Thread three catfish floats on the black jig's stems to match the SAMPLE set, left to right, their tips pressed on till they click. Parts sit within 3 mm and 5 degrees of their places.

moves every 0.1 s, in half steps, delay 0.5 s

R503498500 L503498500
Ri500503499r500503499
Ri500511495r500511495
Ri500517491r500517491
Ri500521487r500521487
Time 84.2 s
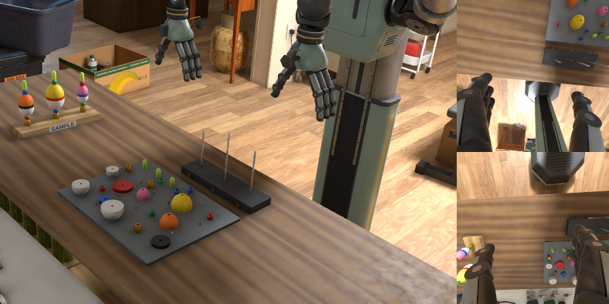C528 R473651662501600500571500430126t500425645i523574647m500574647r477574647e479553732 L553636571500600500428500570126t500576645i523426647m500426647r477426647e625545574

Ri500517489r500517489
Ri500512492r500512492
Ri500508494r500508494
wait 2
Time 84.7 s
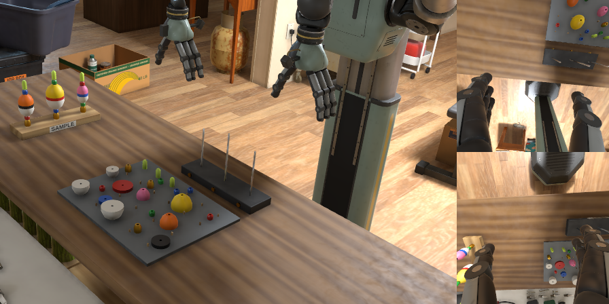C528 R473651662501600500571500430126t500425645i523586641m500574647r477586641e479553732 L553636571500600500428500570126t500576645i523426647m500426647r477426647e625545574

Rt500504500m500496500
R501496502t500507500m500493500
R501494502t500510500m500490500
Rt500511500m500490500
Rt500509500m500490500
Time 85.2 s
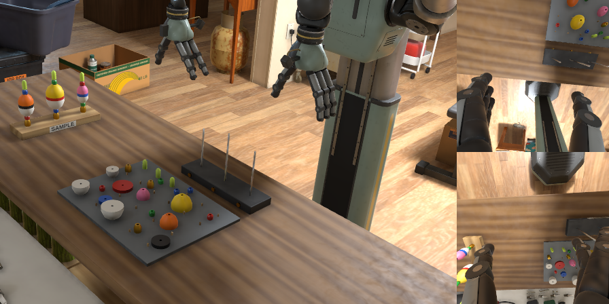C528 R473651662501600500571500430126t500424645i523602629m500574647r477602629e479553732 L553636571500600500428500570126t500576645i523426647m500426647r477426647e625545574

Rt500508500m500489500
Rt500506499m500489499
Rt500506499m500489499
R504498502t500506500m500490500
Rt500507500m500489500
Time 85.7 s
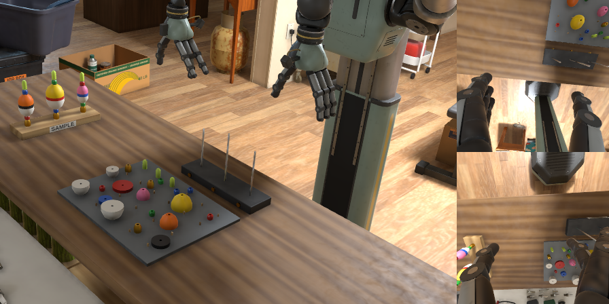C528 R473651662501600500571500430111t500434645i523603629m500563647r477603629e479553732 L553636571500600500428500570126t500576645i523426647m500426647r477426647e625545574

R504498502t500508500m500489500
Rt500509500m500488500
Rt500509499m500488500
Rt500509500m500488500
